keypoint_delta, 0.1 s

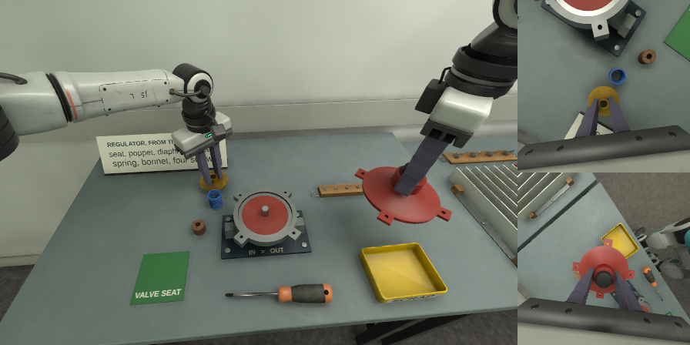R 263 292 271, 0 100 0, -65 0 -76, 47. L -124 452 422, 1 100 0, -71 0 -70, 24. Base. Head 0 46. Camera 489, 0 72 70, 100 0 0

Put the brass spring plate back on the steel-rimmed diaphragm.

R500499500494500492507500507 L507455494516500517482501484 B500500500 E499500
